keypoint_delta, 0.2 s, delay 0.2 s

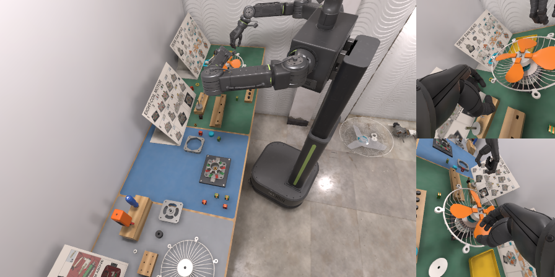R 97 891 1321, -1 100 0, -84 -1 -55, 17, tips 13 24 105, 20 54 106, 5 53 106, -9 33 55, -18 33 50. L -28 892 1100, 10 99 9, 65 0 -76, 12, tips 14 -22 90, 15 -56 92, 5 -37 62, -8 -34 55, -18 -34 49. Base. Camera 1127, -8 82 57, 100 9 0

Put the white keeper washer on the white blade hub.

R500500501486501490514501508t500509500i500489500m500490500r500500500l500500500 L500500500497500504503500497t500500500i500500500m500500500r500500500l500500500 B500500500
